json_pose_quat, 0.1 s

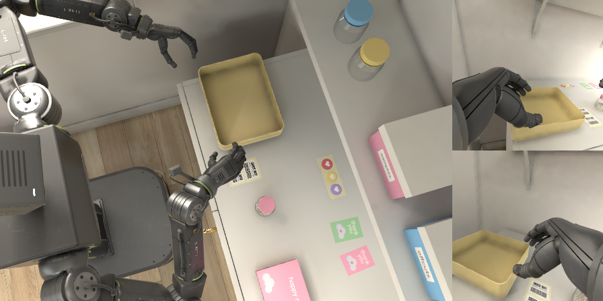R 476 20 167, 25 63 -74, 94 4 35, 46, tips 12 10 104, 18 68 105, 3 69 105, -10 69 102, -23 71 92. L 437 292 187, 23 -76 -61, -97 -13 -21, 45, tips 12 -11 104, 18 -68 106, 3 -69 105, -10 -69 102, -23 -71 92. Camera 409 -207 1203, 7 21 -97, 96 -28 0
{"right": {"position": [0.476, 0.020, 0.167], "rotation": [0.115, -0.602, -0.711, -0.345], "gripper": 0.046, "thumb": [0.012, 0.010, 0.104], "index": [0.018, 0.068, 0.105], "middle": [0.003, 0.069, 0.105], "ring": [-0.010, 0.069, 0.102], "little": [-0.023, 0.071, 0.092]}, "left": {"position": [0.437, 0.292, 0.187], "rotation": [0.215, 0.642, -0.625, 0.388], "gripper": 0.045, "thumb": [0.012, -0.011, 0.104], "index": [0.018, -0.068, 0.106], "middle": [0.003, -0.069, 0.105], "ring": [-0.010, -0.069, 0.102], "little": [-0.023, -0.071, 0.092]}}

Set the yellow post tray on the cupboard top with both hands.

{"right": {"position": [0.473, 0.063, 0.142], "rotation": [0.096, -0.588, -0.742, -0.309], "index": [0.018, 0.068, 0.106], "middle": [0.003, 0.068, 0.105], "little": [-0.023, 0.070, 0.092]}, "left": {"position": [0.448, 0.276, 0.153], "rotation": [0.145, 0.622, -0.692, 0.336], "gripper": 0.046, "thumb": [0.012, -0.010, 0.104], "index": [0.018, -0.069, 0.106], "middle": [0.003, -0.068, 0.105], "little": [-0.024, -0.070, 0.092]}}
